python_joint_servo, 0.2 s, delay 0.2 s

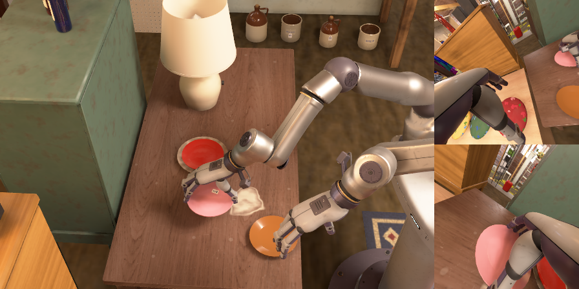R joints -18 60 78 -80 35 92, 726 -54 80, 6 2 -100, 97 -24 5, 106, tips 17 -22 129, 29 119 135, 6 120 135, -18 118 133. L joints -14 13 110 -54 36 53, 538 245 284, 0 0 -100, -99 -11 0, 106, tips 17 12 136, 28 -115 137, 6 -116 138, -18 -116 134. Camera 802 874 1286, -8 -68 -72, -99 14 -3
right.servo_j([-0.322, 1.054, 1.353, -1.393, 0.607, 1.614])
right.gripper.move(0.106)
right.move_thumb(0.017, -0.022, 0.129)
right.move_index(0.029, 0.119, 0.135)
right.move_middle(0.006, 0.120, 0.135)
right.move_ring(-0.018, 0.118, 0.133)
left.servo_j([-0.247, 0.223, 1.916, -0.947, 0.624, 0.931])
left.gripper.move(0.106)
left.move_thumb(0.017, 0.012, 0.136)
left.move_index(0.028, -0.115, 0.137)
left.move_middle(0.006, -0.116, 0.138)
left.move_ring(-0.018, -0.116, 0.134)

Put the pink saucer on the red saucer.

right.servo_j([-0.176, 0.948, 1.479, -1.511, 0.582, 1.704])
right.move_thumb(0.015, -0.018, 0.131)
right.move_index(0.029, 0.112, 0.137)
right.move_middle(0.005, 0.116, 0.136)
right.move_ring(-0.018, 0.115, 0.134)
left.servo_j([-0.247, 0.223, 1.917, -0.949, 0.625, 0.932])
